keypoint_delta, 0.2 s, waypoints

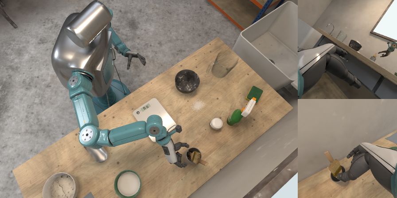R 152 882 74, 75 66 1, -15 19 -97, 43, tips 15 7 124, 15 86 126, 6 44 74. L -108 1158 707, 14 1 -99, -94 32 -12, 96, tips 15 12 123, 21 -106 124, 4 -106 125. Camera 1981, -1 93 36, 100 1 0

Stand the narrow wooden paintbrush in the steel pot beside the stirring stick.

R474464499501499504499501496t500500500i501500500m500500500
